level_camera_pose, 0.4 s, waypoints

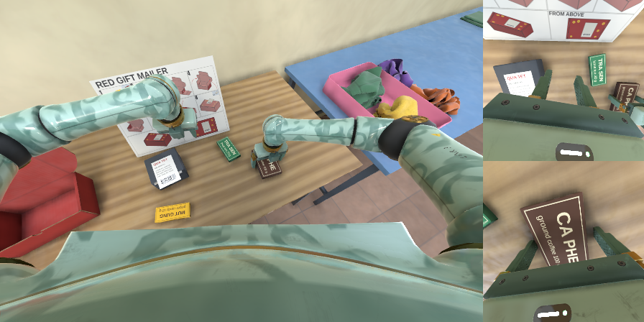R 106 597 316, 0 100 0, 96 0 29, 110. L -190 443 339, -4 96 26, 99 0 15, 44. Base. Camera 609, 0 88 47, 100 0 0
R527649329500600500596500529110 L453611335496596526599500515044 B500500500

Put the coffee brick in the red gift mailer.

R527649329500600500596500529078 L453611335496596526599500514044 B500499500
